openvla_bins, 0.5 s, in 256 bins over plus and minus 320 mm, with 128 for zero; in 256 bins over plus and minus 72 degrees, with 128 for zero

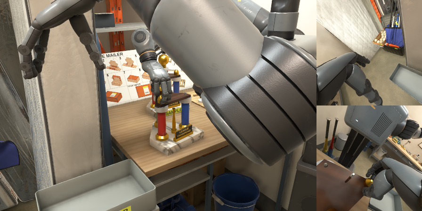R 11 -28 893, 2 93 37, 48 32 -82, 31, tips 17 23 123, 26 71 125, 6 70 124, -13 40 67. L -170 -74 461, 3 92 39, 99 -9 13, 96, tips 17 13 122, 29 -106 123, 6 -107 125, -18 -107 121. Base. Camera 509, -3 -93 -38

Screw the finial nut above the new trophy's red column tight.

128 128 128 128 99 115 84 128 128 128 128 128 128 128 128 128 128 128 128 128 128 128 128 128 128 255 128 128 128 128 128 128 128 128 128 128 128 128 128 128 128
